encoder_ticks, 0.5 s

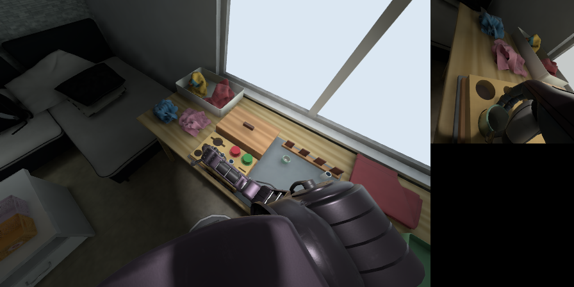R joints 8 13 -29 88 -9 -61 44, 471 -106 809, 0 1 -100, 98 -18 0, 36, tips 13 14 104, 20 62 106, 6 62 105, -8 36 47, -18 35 42. Torso joints 803. Base. Head -21 57. Camera 116 -26 1511, 50 -19 -84, -35 -94 0
2143,2190,1723,3051,1941,1352,2554,36,13,14,104,20,62,106,6,62,105,-8,36,47,-18,35,42,803,0,0,2048,1814,2701

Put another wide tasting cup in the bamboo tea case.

2144,2185,1722,3024,1934,1377,2560,21,15,30,101,19,54,104,5,54,103,-8,36,47,-18,35,42,803,0,0,2048,1815,2701
